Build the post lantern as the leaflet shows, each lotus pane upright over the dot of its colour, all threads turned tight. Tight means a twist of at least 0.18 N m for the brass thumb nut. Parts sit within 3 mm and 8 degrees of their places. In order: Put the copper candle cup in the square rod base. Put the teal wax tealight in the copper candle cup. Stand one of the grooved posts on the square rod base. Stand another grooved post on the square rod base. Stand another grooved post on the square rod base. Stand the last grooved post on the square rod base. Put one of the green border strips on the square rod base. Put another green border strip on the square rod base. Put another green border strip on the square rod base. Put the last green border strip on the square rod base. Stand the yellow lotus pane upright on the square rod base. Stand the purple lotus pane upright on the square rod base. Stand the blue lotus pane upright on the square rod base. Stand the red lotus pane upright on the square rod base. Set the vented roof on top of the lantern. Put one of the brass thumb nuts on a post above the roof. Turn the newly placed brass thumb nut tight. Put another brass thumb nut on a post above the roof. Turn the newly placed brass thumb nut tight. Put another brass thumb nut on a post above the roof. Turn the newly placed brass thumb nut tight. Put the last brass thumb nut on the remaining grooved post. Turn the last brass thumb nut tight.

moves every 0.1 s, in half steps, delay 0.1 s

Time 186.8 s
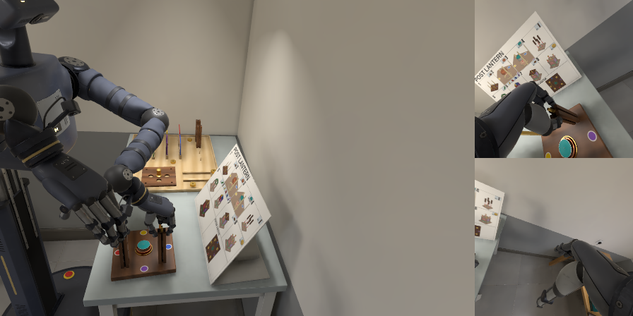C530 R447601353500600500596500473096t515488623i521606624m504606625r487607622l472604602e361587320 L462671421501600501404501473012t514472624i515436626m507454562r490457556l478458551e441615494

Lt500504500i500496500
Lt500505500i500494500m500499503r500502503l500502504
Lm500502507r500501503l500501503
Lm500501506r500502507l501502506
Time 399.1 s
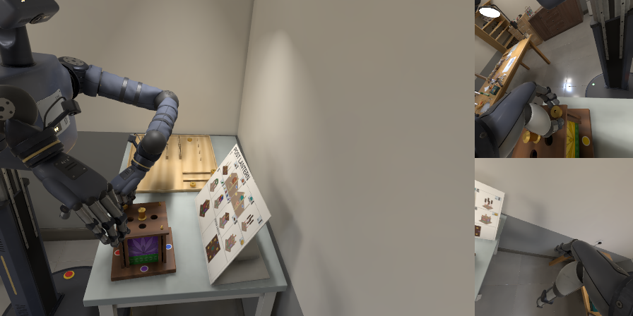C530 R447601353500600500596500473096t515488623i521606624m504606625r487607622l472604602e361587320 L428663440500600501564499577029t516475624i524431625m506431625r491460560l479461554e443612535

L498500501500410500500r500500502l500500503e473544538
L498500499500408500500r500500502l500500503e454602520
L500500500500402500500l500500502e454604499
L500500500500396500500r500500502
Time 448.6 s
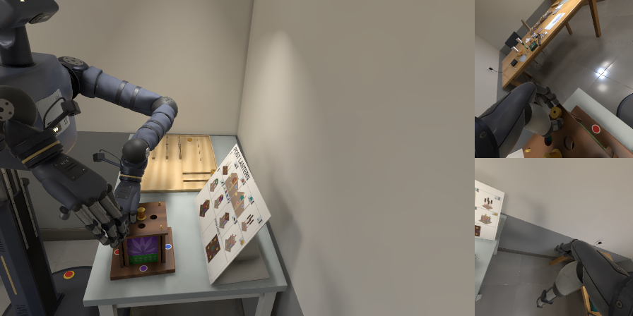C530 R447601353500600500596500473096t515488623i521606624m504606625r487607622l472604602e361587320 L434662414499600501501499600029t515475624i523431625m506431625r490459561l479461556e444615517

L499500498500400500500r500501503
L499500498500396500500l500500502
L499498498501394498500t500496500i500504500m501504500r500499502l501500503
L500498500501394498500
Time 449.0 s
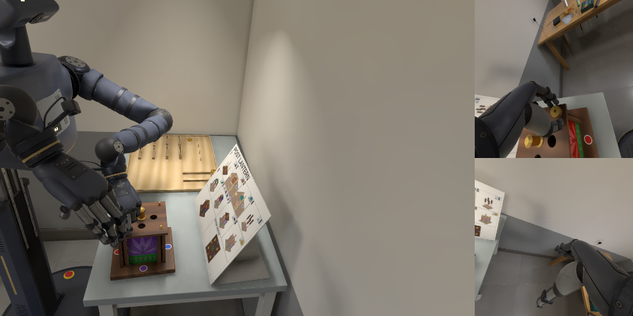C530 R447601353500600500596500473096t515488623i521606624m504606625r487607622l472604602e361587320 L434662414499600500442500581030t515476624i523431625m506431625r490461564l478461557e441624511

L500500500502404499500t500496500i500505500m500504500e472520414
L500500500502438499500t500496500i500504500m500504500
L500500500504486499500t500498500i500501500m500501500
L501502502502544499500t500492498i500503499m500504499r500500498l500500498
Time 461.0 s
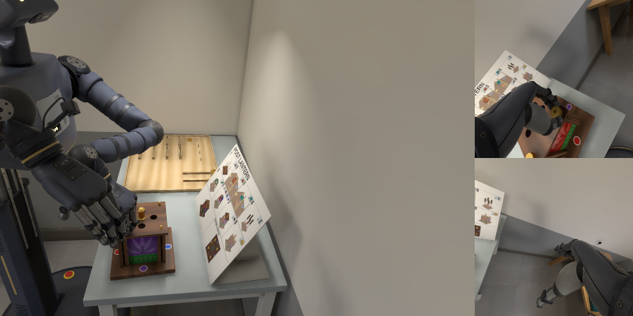C530 R447601353500600500596500473096t515488623i521606624m504606625r487607622l472604602e361587320 L434662414500600500407500538018t515470624i524438625m506437625r491460561l479461555e438627499

L501502502501606502500t501485496i498507498r499499497l500499498e524460578
L501502502498602501500m499508497
L498502501499598502500t500487496m499507497l500499499e521444542
L501502502499590502500t500488496i499506498r500499499l500499499
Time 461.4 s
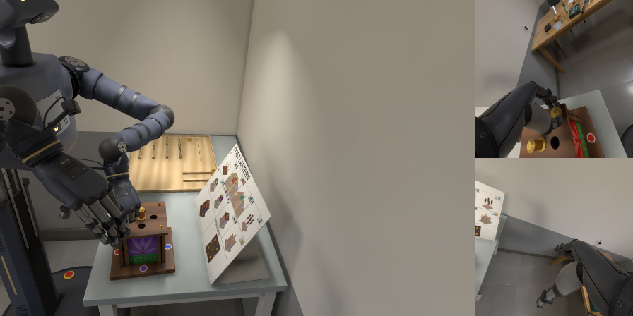C530 R447601353500600500596500473096t515488623i521606624m504606625r487607622l472604602e361587320 L434662414501600501461499592017t516470624i523438625m506437625r490460558l479460552e443618515

L502500501499584502500m500506498
L500500500498582501500t500487496r500498499l500499499
L500500500498580501500t500486496i499507498m500507498
L500500500501584502500t500485495m500507497
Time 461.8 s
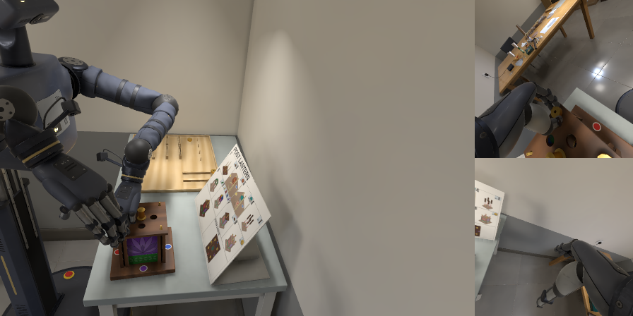C530 R447601353500600500596500473096t515488623i521606624m504606625r487607622l472604602e361587320 L434662414501600500524499597018t516470624i523438625m506437625r490459557l478459551e446610516

L500502500501594502500e495502433
L499502498500602500500t500486496
L499500498500606500500
L499500498500596500500t499490497i499505498m500505498
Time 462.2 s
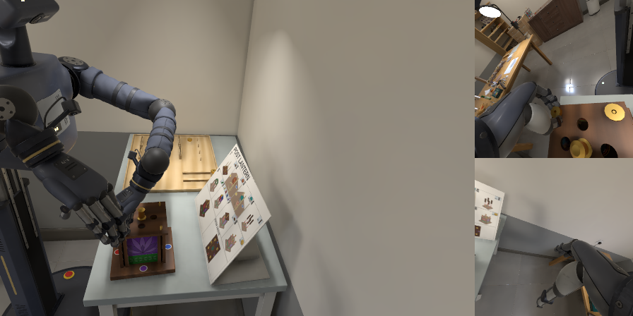C530 R447601353500600500596500473096t515488623i521606624m504606625r487607622l472604602e361587320 L435662414500600500580500560017t516470624i523438625m506437625r490458556l478459551e445611503

L498500499500562500500t500497500i500501500m500501500e486486439
L498500499500514500500t500501500i500499500m500499500
L500500500499456498500t500501499i500497500m500497500
L501502502501414498500t499502499i500496500m500495500e518510584
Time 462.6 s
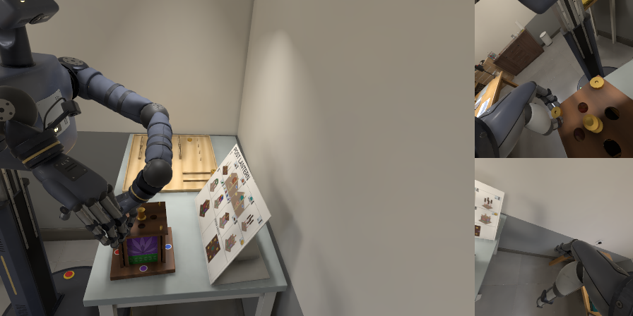C530 R447601353500600500596500473096t515488623i521606624m504606625r487607622l472604602e361587320 L434662414499600500598501519020t517472624i523438625m506437625r490458556l478459551e442610491

L501500502500396500500t499502499i500496500
L501500502500396500500t500502500m500497500
L498500501498406501500i500497500r500500503l500500502e512478571
L498500499498414501500t500501501m500499500r500501504l500501503e509474551
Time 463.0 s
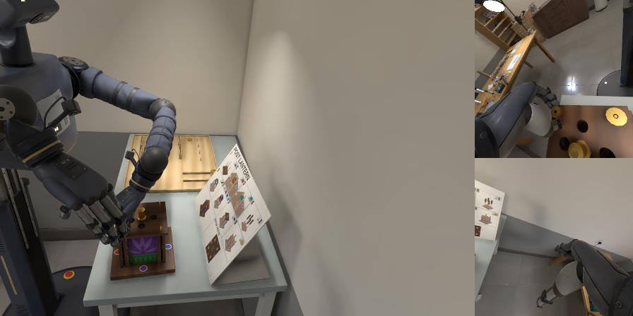C530 R447601354500600500596500473096t515488623i521606624m504606625r487607622l472604602e361587320 L435663414500600501563499578027t516474623i523433625m506432625r490458556l478459551e445611509

L498500501498418501500t499501501r500503504l501503504e497510538
L498500501500420500500r500502505l501502505e484556525
L500498500500418500500r500501505l500500503e480566511
L500500500499410498500l500500503
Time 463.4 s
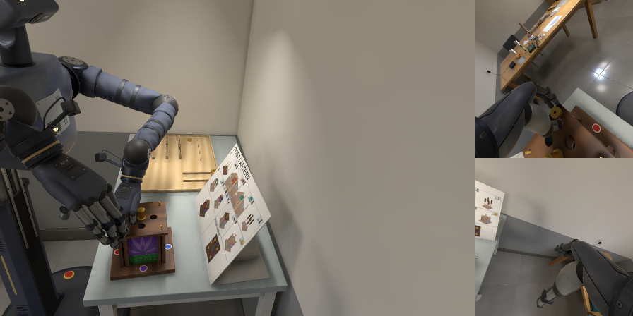C530 R447601353500600500596500473096t515488623i521606624m504606625r487607622l472604602e361587320 L434663414499600501506500600029t515476624i523431625m506431625r490460561l479461556e445613517

L500500500501402498500m500499500r500500502
L499500498501396498500r500500502
L501500498499394498500t500496500i500503500m500503500l501500501
L499498498500394500500t500495500i500504500m500504500e472536414
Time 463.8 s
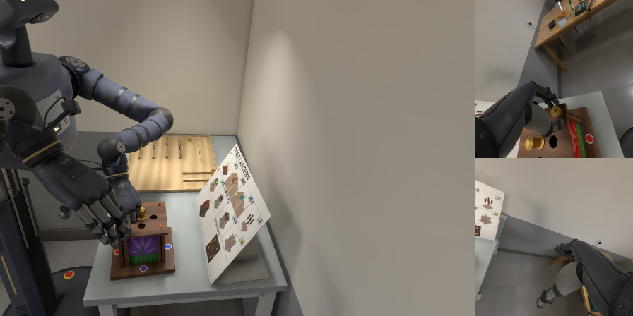C530 R447601353500600500596500473096t515488623i521606624m504606625r487607622l472604602e361587320 L434663414499600500439500579030t515476624i523431625m506431625r490460565l478461558e441623512

L500500500502398499500t500495500i500504500m500504500l500500501
L498500501504428499500t500496500i500504500m500504500
L498500501504468499500t500497499i500501500m500501500
L501500502502526499500t501491498i500503499m500503499r500499498l500500498
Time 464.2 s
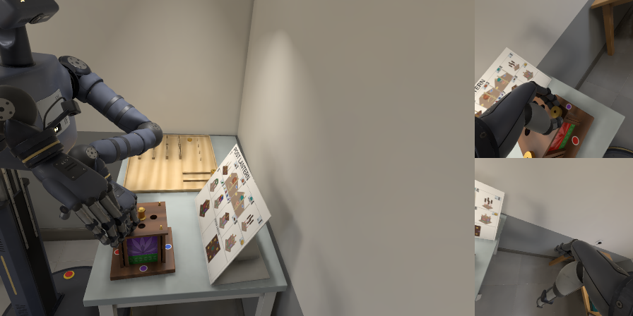C530 R447601353500600500596500473096t515488623i521606624m504606625r487607622l472604602e361587320 L434663414499600499404500526022t515471625i523435625m506434625r490460566l479461559e435630496

L501502504502578499500t502485495i499506498m500506497r500500497l501500497e532470566
L501500504500602500500t502484495i499506498m500507497
L501500504500606500500t500484495i499506498m500508497r500500497l501499497
L502500501500606500500t498486495i499507498r500500497e525456572
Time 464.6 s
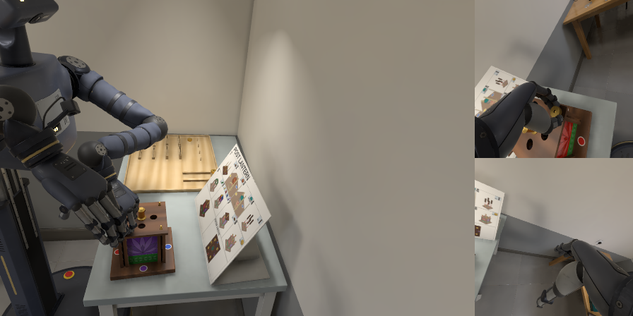C530 R447601353500600500596500473096t515488623i521606624m504606625r487607622l472604602e361587320 L434663414500600500421499562017t518468624i523437625m506435625r490460564l479461557e439626506

L502500501498606501500r500500497l501499498
L502500501498598501500r500500497l500500498e521444534
L502498499498588501500t497486496l500500498
L502498499499582502500r500499497l500500498
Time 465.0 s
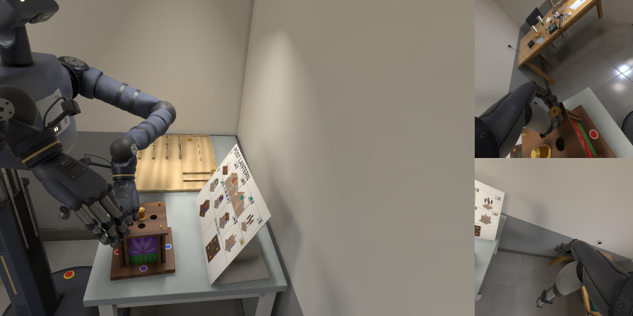C530 R447601353500600500596500473096t515488623i521606624m504606625r487607622l472604602e361587320 L434663414500600501486499599017t517468624i523438625m506436624r490460560l479460554e444615517

L502498499499582502500
L502498499498582501500
L501500498500590500500i499505498r499499498l500499499
L501500498500600500500e495496423
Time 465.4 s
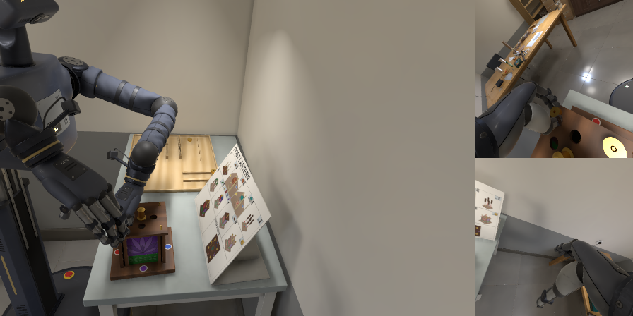C530 R447601353500600500596500473096t515488623i521606624m504606625r487607622l472604602e361587320 L434663415500600500545500589017t517469624i523438625m506436625r490459558l479460552e445612514

L501498498501606502500
L499498496501606502500t497487496i500505499m500507498r500499499
L499498496499580502500t499494498i500503499m500503499
L497498497499542502500t500501500i499500500m500499500r500500501
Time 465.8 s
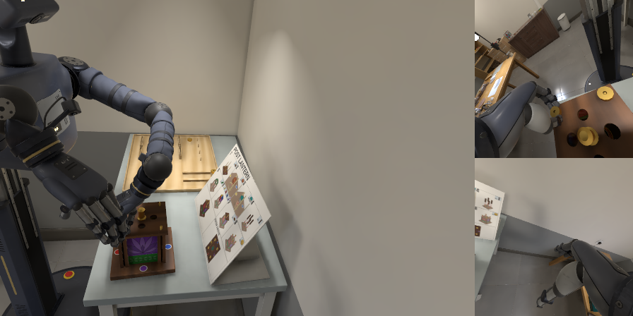C530 R447601353500600500596500473096t515488623i521606624m504606625r487607622l472604602e361587320 L435663415501600500594499534017t517468624i523438624m506436625r490458556l478459551e443611495

L497498497500486500500t500502500i499498500m500498500r500501500e504496514
L498500499502432499500t499503500i500497500m500497500
L498500501500402500500t499502500i500497500m500497500
L499500502498396501500i500498500e516500595
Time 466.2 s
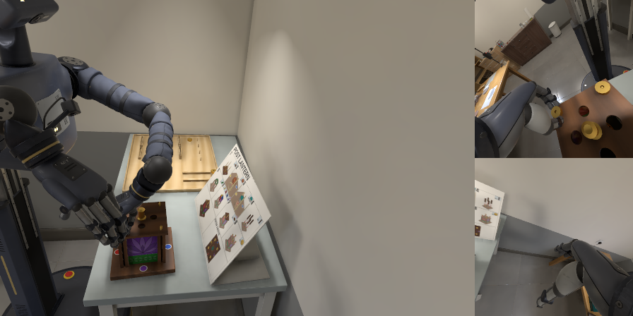C530 R447601353500600500596500473096t515488623i521606624m504606625r487607622l472604602e361587320 L435663414501600501592499540023t517472624i523435625m507434625r490459556l478459551e443611497

L499498502498402501500i500499500
L498498501498412501500t499502500r500500502l500501502
L498498499498418501500i500499500m500499500l500501503e502494541
L498500499501418502500i500498501r500501506e489538530
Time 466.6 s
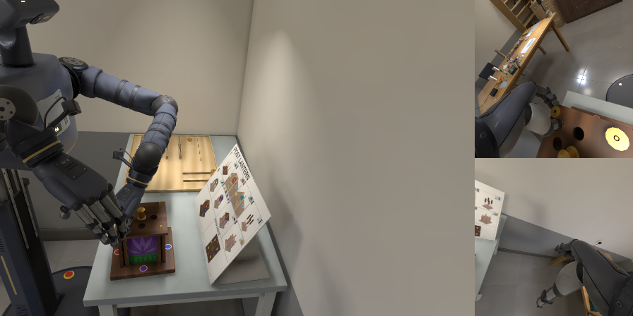C530 R447601353500600500596500473096t515488623i521606624m504606625r487607622l472604602e361587320 L435663414501600500542500591026t517474624i523434625m506432625r490459557l478459552e446609514

L498500501501416502500t499501500r500501504l501501505e479566516
L502500501500410500500
L502500499499404498500i500499500r500500502l500501504
L499500498499398498500r500500502l500500502
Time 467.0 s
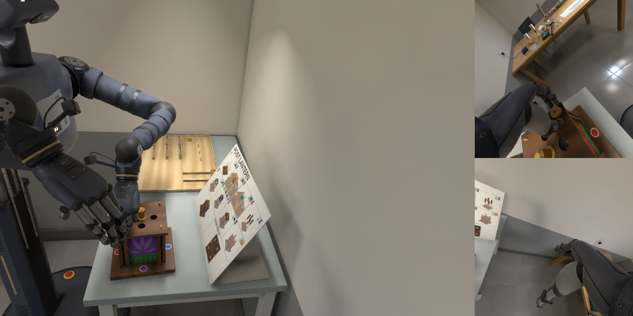C530 R447601353500600500596500473096t515488623i521606624m504606625r487607622l472604602e361587320 L434663414499600500480500598029t516475624i523432626m507431625r490460562l479461557e443619517

L499500498502394499500r500500502l500500502
L499500498502394499500t500495500i500505500m500504501r500500503
L500500500502392499500e468532407
L501500502502412499500t500495500i500505500m500505500e476514422
